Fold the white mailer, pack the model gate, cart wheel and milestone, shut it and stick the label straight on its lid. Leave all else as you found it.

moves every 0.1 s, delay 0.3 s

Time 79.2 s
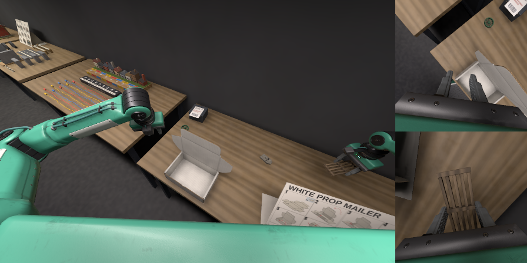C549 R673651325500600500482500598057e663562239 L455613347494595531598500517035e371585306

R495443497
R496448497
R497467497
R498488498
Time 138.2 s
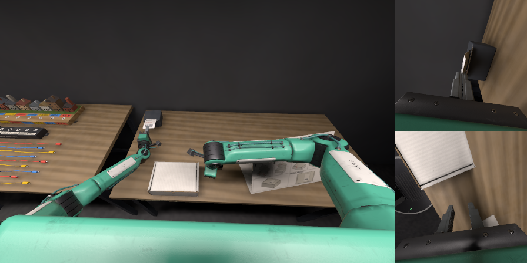C549 R517657323504598517520482596030e607598313 L418669404491501600500600499000e385631275

L502482490
hold
hold
hold
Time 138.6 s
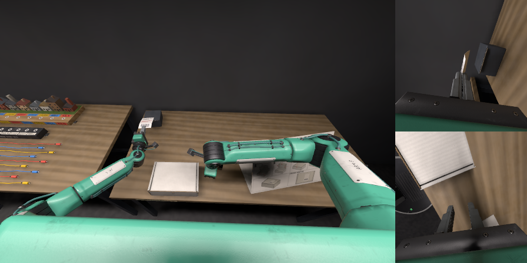C549 R517657323504598517520482596030e607598313 L419655393491501600500600499000e373626266

hold
hold
L500497498
hold
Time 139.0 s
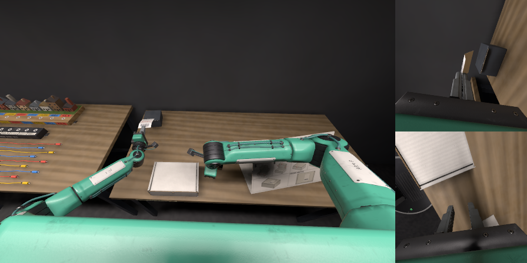C549 R517657323504598517520482596030e607598313 L419654393491500600500600500000e373626265

L500498499
hold
hold
B499500501
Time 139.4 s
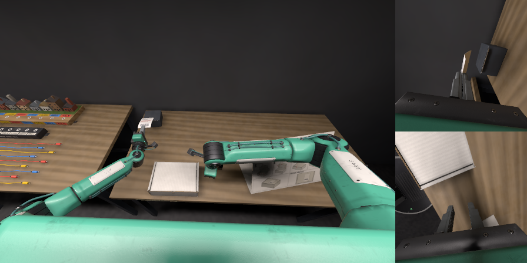C549 R517657323504598517520482596030e607598313 L419654393491500600500600500000e372625265

B491496510
B477490524
B464484539
B457481546
